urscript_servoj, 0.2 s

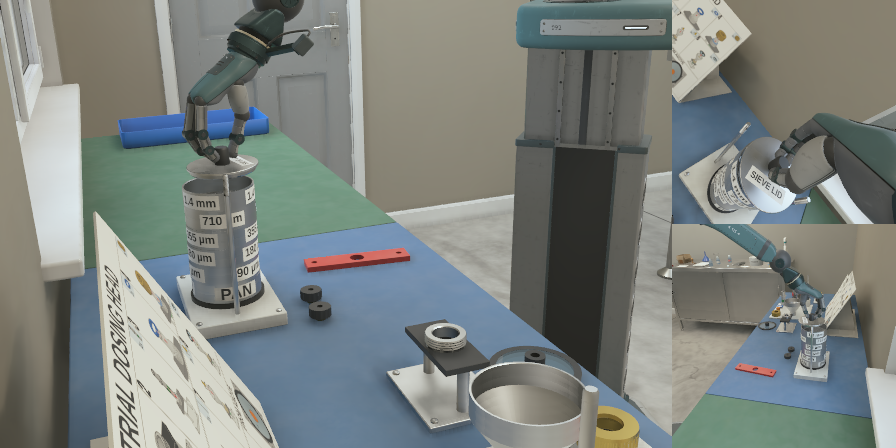R joints 34 63 64 17 0, 684 -396 243, 0 1 -100, 83 -56 -1, 13, tips 15 33 124, 20 62 125, 4 61 124. Torso joints 830. Base. Camera 1553 211 494, -85 -42 -33, -43 90 -4
servoj([0.5868, 1.1015, 1.1090, 0.2911, 0.0051])
rq_move(219)
set_thumb([0.015, 0.033, 0.124])
set_index([0.020, 0.062, 0.125])
set_middle([0.004, 0.061, 0.124])
set_torso([0.830])
set_base([0.000, 0.000, 0.0000])

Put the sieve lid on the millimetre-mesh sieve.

servoj([0.5867, 1.1541, 1.0297, 0.3077, -0.0007])
rq_move(255)
set_thumb([0.018, 0.055, 0.115])
set_index([0.020, 0.044, 0.118])
set_middle([0.004, 0.055, 0.122])
